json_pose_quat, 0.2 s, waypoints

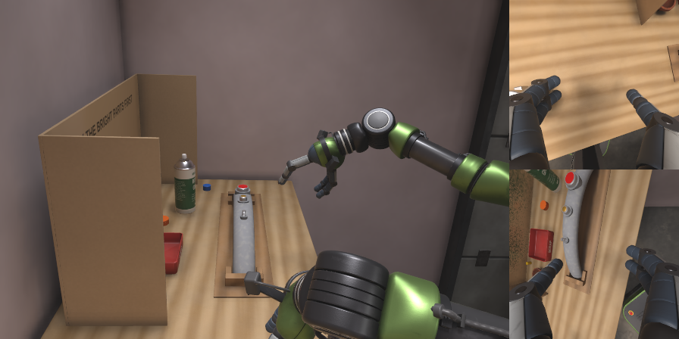R 612 -284 204, 52 -6 -85, -64 -68 -35, 92, tips 0 -56 145, 12 54 146, -12 54 146. L 458 221 157, 46 0 -89, 22 -97 11, 96, tips 0 57 146, 12 -56 147, -12 -56 147. Base. Camera 261 644 609, 44 -83 -35, -88 -48 4
{"right": {"position": [0.612, -0.284, 0.204], "rotation": [0.082, -0.878, 0.391, -0.262], "gripper": 0.092, "thumb": [0.000, -0.056, 0.145], "index": [0.012, 0.054, 0.146], "middle": [-0.012, 0.054, 0.146]}, "left": {"position": [0.458, 0.221, 0.157], "rotation": [0.029, 0.964, 0.122, 0.234], "gripper": 0.096, "thumb": [0.000, 0.057, 0.146], "index": [0.012, -0.056, 0.147], "middle": [-0.012, -0.056, 0.147]}, "base": [0.000, 0.000, 0.000]}

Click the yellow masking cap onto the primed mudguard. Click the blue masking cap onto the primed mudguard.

{"right": {"position": [0.614, -0.285, 0.208], "rotation": [0.086, -0.873, 0.406, -0.257], "gripper": 0.093}, "left": {"rotation": [0.029, 0.964, 0.121, 0.234], "gripper": 0.097, "thumb": [0.000, 0.058, 0.146], "index": [0.012, -0.057, 0.147], "middle": [-0.012, -0.057, 0.147]}}
